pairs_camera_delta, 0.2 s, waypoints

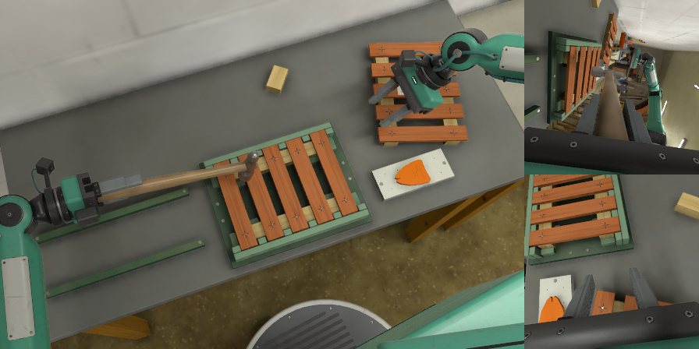R 252 -136 1060, -59 46 67, -33 -89 32, 48. L -234 19 921, 91 -26 32, 20 -41 -89, 32. Base. Camera 1060, 0 -34 -94

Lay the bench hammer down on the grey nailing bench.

R: position x=-44 y=-28 z=-2 rotation rx=+0.9 ry=+1.9 rz=-0.7 | L: position x=+20 y=-50 z=-1 rotation rx=-1.1 ry=-3.4 rz=+0.7 grip=-10 | base forward=+0 left=+0 turn_left=+0.0
